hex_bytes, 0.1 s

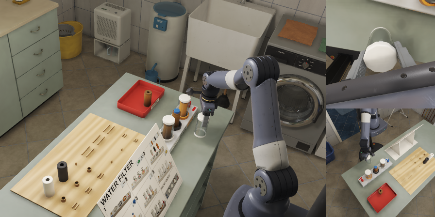R 292 1060 1226, 0 100 0, -5 0 100, 55. Base. Camera 1198, 7 64 77, 99 -10 0

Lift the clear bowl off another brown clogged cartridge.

7EC7F881F7FF80181E965800800800
